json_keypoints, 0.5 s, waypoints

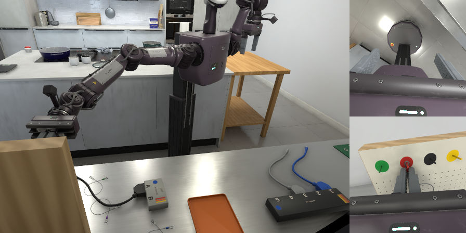R 291 -990 334, 72 -68 -9, -69 -73 0, 4. L 307 -19 445, 0 0 -100, 0 -100 0, 110. Base. Camera 777 -1061 655, -59 65 -49, 73 69 4
{"right": {"points": [204.4, -907.4, 344.7, 299.6, -980.7, 333.6, 282.9, -998.4, 333.6]}, "left": {"points": [306.9, -18.8, 564.8, 306.7, -83.6, 444.7, 306.7, 46.4, 444.9]}, "base": [0.0, 0.0, 0.000]}

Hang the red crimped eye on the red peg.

{"right": {"points": [205.0, -907.1, 341.5, 307.8, -972.5, 331.2, 276.0, -1006.1, 331.2]}, "left": {"points": [307.2, -18.8, 564.7, 306.9, -83.6, 444.6, 306.9, 46.4, 444.8]}}
